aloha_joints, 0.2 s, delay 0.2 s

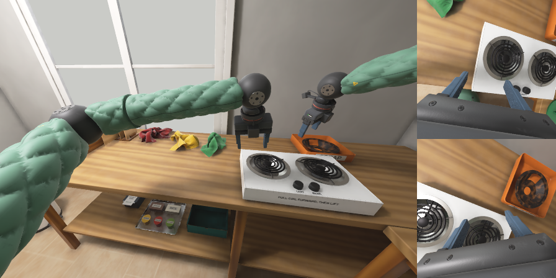R joints 10 133 -18 120 -70 54 9, 572 -624 209, 28 -18 -94, 16 -96 23, 80. L joints 99 2 -76 109 86 -89 -97, 528 -308 211, 21 -27 -94, -44 -88 15, 80. Torso joints 454. Base. Camera 146 -31 462, 85 -25 -46, -28 -96 0
[1.728, 0.038, -1.335, 1.908, 1.500, -1.553, -1.698, 0.72, 0.176, 2.325, -0.319, 2.099, -1.228, 0.939, 0.152, 0.73, 0.454, 0.000, 0.000, 0.000]

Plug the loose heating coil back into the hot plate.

[1.729, 0.039, -1.336, 1.909, 1.499, -1.554, -1.699, 0.72, 0.188, 2.318, -0.321, 2.101, -1.262, 0.962, 0.187, 0.73, 0.455, 0.000, 0.000, 0.000]
